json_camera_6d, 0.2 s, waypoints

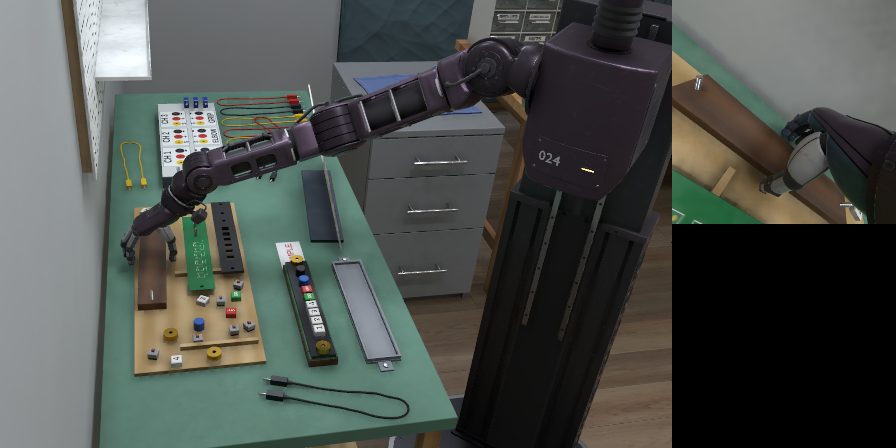R -354 64 1455, -8 84 54, -98 4 -20, 63, tips 13 2 105, 18 77 105, 3 77 105, -10 78 102, -24 79 90. Base. Camera 896, 7 -84 -54
{"arm": {"position": [-0.354, 0.064, 1.455], "rotation": [0.193, 0.543, -0.817, -0.978, 0.042, -0.203], "gripper": 0.063, "thumb": [0.013, 0.002, 0.105], "index": [0.018, 0.077, 0.105], "middle": [0.003, 0.077, 0.105], "ring": [-0.010, 0.078, 0.102], "little": [-0.024, 0.079, 0.090]}, "base": [0.000, 0.000, 0.000]}

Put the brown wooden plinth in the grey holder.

{"arm": {"position": [-0.354, 0.067, 1.456], "rotation": [0.193, 0.544, -0.817, -0.978, 0.042, -0.203], "gripper": 0.063, "thumb": [0.013, 0.001, 0.104], "index": [0.018, 0.077, 0.105], "middle": [0.003, 0.077, 0.105], "ring": [-0.010, 0.078, 0.102], "little": [-0.024, 0.079, 0.090]}, "base": [0.000, 0.000, 0.000]}
